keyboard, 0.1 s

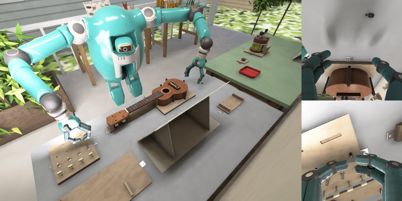R -348 614 389, 26 95 -14, 92 -20 34, 13, tips 0 -16 130, 12 14 130, -12 14 130. L 275 588 851, -24 95 -18, 58 0 -82, 89, tips 0 54 145, 12 -53 147, -12 -53 147. Base. Camera 646, -2 68 73, 100 3 0

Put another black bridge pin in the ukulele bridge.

R> i1 e4 j3 L> x1
